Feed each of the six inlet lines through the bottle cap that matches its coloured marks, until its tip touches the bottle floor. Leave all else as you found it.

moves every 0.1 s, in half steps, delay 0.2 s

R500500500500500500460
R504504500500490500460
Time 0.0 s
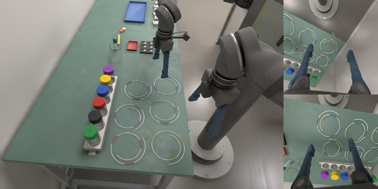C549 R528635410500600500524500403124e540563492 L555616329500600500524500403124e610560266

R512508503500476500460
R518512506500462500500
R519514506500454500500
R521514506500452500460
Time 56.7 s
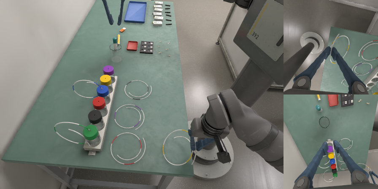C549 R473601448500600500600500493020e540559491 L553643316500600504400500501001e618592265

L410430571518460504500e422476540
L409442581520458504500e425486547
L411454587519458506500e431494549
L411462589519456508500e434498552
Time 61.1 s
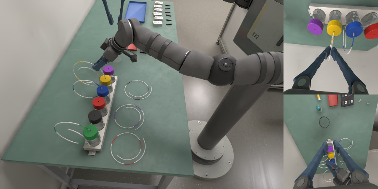C549 R473601448500600500600500493020e540559491 L453630400438578512481500402001e566584351

L500514500
L502516498
hold
hold
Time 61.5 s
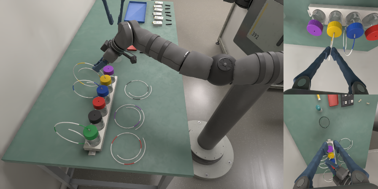C549 R473601448500600500600500493020e540559491 L453632400438578512481500402001e566585351

hold
hold
hold
hold
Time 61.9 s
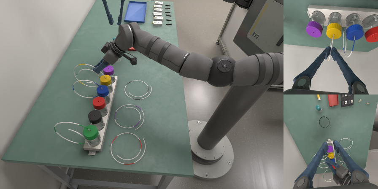C549 R473601448500600500600500493020e540559491 L453633400438578512481500402001e566586351

hold
L508506499503500514500
L517512496505500527500
L521524494507500533500
L519528496507500531500e522562426
L514530499507500527500
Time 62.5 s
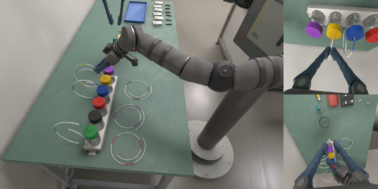C549 R473601448500600500600500493020e540559491 L454634399431572512482499402001e568594341

L512528499506502525500
L510524499504502519500
L506514499503502514511
L502508500
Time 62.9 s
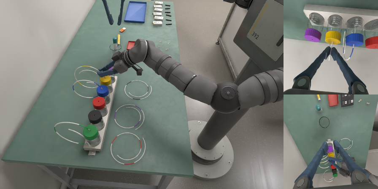C549 R473601448500600500600500493020e540559492 L457638399421559515482500402001e571602333

hold
hold
L498498500500500498500
L494486501499500494500
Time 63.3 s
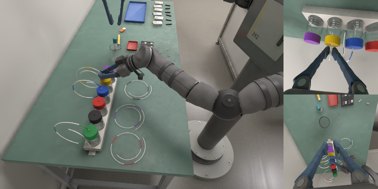C549 R473601448500600500600500493020e540559491 L457640399418556516481500402013e572604332

L488472501499500490500
L478466504498500484500
L474468503496500481500
L477476506496500483500
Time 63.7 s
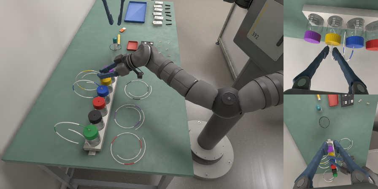C549 R473601448500600500600500493020e540559491 L456637399421560515481500402013e570600334

L485486505
hold
L498498500500500498500
hold
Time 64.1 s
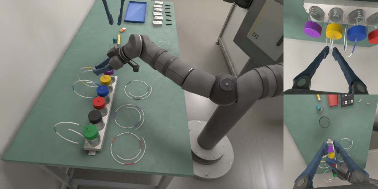C549 R473601448500600500600500493020e540559491 L453634400426565514481500402013e568594340

L498498498500500500487
hold
L500500500
hold
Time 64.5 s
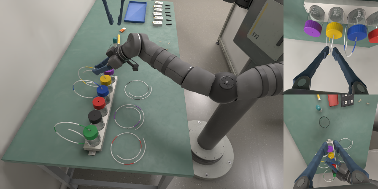C549 R473601448500600500600500493020e540559491 L452633399426566514481500402013e568593340

hold
hold
L500502500500498502500
L506506499503498512500
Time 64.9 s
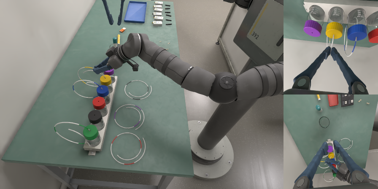C549 R473601448500600500600500493020e540559491 L452633400426566514481500402001e568593340

L512512497505500527500
L519518494508500537500
L521520496508500543500
L522522498510500543500
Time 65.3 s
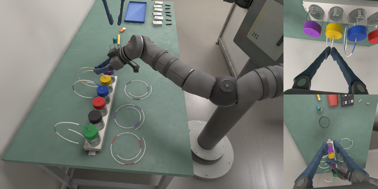C549 R473601448500600500600500493020e540559491 L454635399419556515482500402001e570600335

L520522500508502543500e543578470
L516516500507502533500
L510510501504502521512
L506504501503500510500
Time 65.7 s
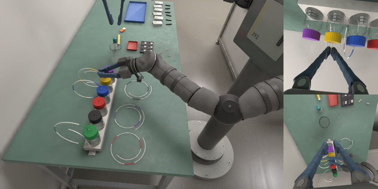C549 R473601448500600500600500493020e540559492 L457638398409537517482500402001e577612329

hold
hold
hold
hold
